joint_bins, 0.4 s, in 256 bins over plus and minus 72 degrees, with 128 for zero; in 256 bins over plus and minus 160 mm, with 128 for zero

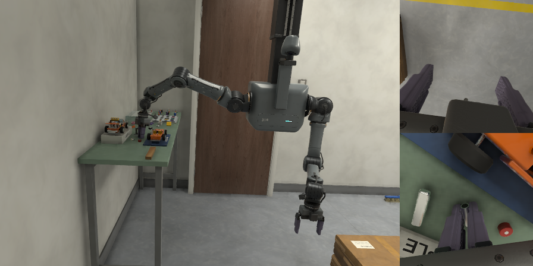R joints 158 63 66 75 59 27 157, -42 -818 865, 11 -8 -99, 64 77 1, 11. L joints 6 -2 -18 87 -3 -94 21, 450 108 583, 0 0 -100, 0 -100 0, 94. Torso joints 286. Base. Camera 1591 -397 1325, -97 -3 -25, -4 100 5

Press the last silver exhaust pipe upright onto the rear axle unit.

129 125 126 129 130 130 129 1 128 128 128 128 128 128 128 255 128 128 128 128
